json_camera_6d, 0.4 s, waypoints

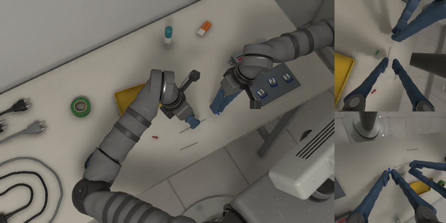R 156 -13 1461, -36 53 77, -78 28 -56, 6. L 75 28 1443, 37 38 85, 55 64 -53, 13. Camera 1388, 4 -39 -92
{"right": {"position": [0.156, -0.013, 1.461], "rotation": [0.509, 0.803, -0.310, -0.782, 0.281, -0.556], "gripper": 0.006}, "left": {"position": [0.075, 0.028, 1.443], "rotation": [0.748, -0.663, -0.028, 0.552, 0.644, -0.530], "gripper": 0.013}}

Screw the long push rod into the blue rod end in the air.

{"right": {"position": [0.153, -0.009, 1.470], "rotation": [0.508, 0.804, -0.310, -0.783, 0.281, -0.555], "gripper": 0.000}, "left": {"position": [0.076, 0.031, 1.451], "rotation": [0.746, -0.665, -0.031, 0.553, 0.645, -0.527], "gripper": 0.013}}
